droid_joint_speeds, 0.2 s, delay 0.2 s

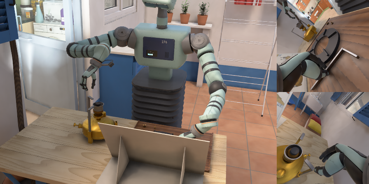R joints 50 66 -38 127 91 -130 135, 461 -277 241, 0 0 -100, 85 -53 0, 24, tips 13 21 105, 17 57 105, 4 58 105. L joints 44 33 -22 55 106 -91 -63, 550 240 23, 11 0 -99, 1 100 0, 1, tips 13 -34 104, 18 -47 105, 4 -47 106. Torso joints 269. Base. Camera 1697 329 805, -89 -25 -39, -28 96 3

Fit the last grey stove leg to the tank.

[0.45, -0.29, -0.19, -0.17, 0.31, -0.11, 0.37, 0.63, 0.000, 0.000, 0.000, 0.000, 0.000, 0.000, 0.000, 0.000, 0.000, -0.01, 0.18, -0.01, 0.43, 0.10, -0.11, 0.46, 1.00, 0.000, 0.000, 0.000, 0.000, 0.000, 0.000, 0.000, 0.000, 0.000, 0.000, 0.000, 0.000, 0.00]
